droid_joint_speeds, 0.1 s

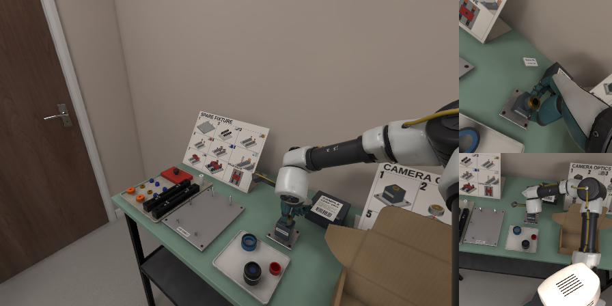R joints -23 126 101 -105 56 -77, 433 -479 941, 0 0 -100, 42 -91 0, 33, tips 15 22 125, 24 69 125, 6 71 125, -10 40 66, -21 39 59. Torso joints 289. Base. Camera 112 -52 1419, 76 -46 -45, -50 -86 4

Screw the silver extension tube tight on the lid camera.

[0.13, -0.17, 0.05, -0.11, -0.01, -0.24, 0.71, 0.001, -0.010, -0.004, 0.001, 0.025, 0.002, 0.000, -0.025, 0.000, 0.000, 0.000, 0.000, 0.000, 0.000, 0.000, 0.000, 0.000, 0.000, 0.00]
